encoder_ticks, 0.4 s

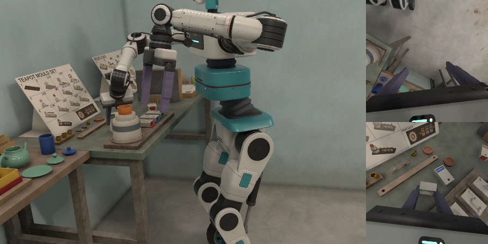R joints 87 2 -111 72 -105 99 149, 506 -119 48, 12 -56 -82, -98 -22 1, 45. L joints 137 83 -121 116 -88 93 -134, 406 421 233, 20 6 -98, -26 97 0, 128. Torso joints 366. Base. Camera 571 1492 496, -22 -93 -29, -97 24 -6
3034,2067,786,2864,858,3177,3744,45,3602,2994,668,3365,1050,3106,524,128,366,0,0,2048

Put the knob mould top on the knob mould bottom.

3050,2073,796,2878,867,3190,3744,35,3603,2995,668,3366,1049,3107,524,128,367,0,0,2048
